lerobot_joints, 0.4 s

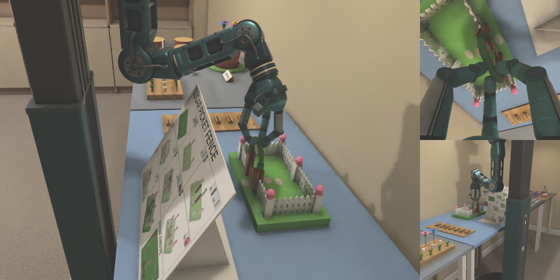R joints 19 -8 123 -25 -82 -143, 344 -140 162, 2 0 -100, -50 87 -1, 14, tips 0 -13 152, 15 9 152, -13 7 151. Torso joints 822. Base. Camera 76 -784 559, 18 84 -51, 98 -18 5
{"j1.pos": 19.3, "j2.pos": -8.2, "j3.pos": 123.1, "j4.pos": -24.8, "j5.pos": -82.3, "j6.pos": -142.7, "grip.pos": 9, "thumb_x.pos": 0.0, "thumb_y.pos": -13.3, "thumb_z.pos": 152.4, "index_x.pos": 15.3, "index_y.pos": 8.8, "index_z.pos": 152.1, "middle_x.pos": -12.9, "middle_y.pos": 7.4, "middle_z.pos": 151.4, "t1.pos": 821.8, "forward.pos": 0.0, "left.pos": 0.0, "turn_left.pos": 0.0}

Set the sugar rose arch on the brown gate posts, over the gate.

{"j1.pos": 19.3, "j2.pos": -8.5, "j3.pos": 122.1, "j4.pos": -24.9, "j5.pos": -81.2, "j6.pos": -142.1, "grip.pos": 0, "thumb_x.pos": 0.0, "thumb_y.pos": -10.0, "thumb_z.pos": 151.1, "index_x.pos": 9.2, "index_y.pos": 3.8, "index_z.pos": 149.0, "middle_x.pos": -10.8, "middle_y.pos": 8.4, "middle_z.pos": 151.4, "t1.pos": 821.8, "forward.pos": 0.0, "left.pos": 0.0, "turn_left.pos": 0.0}
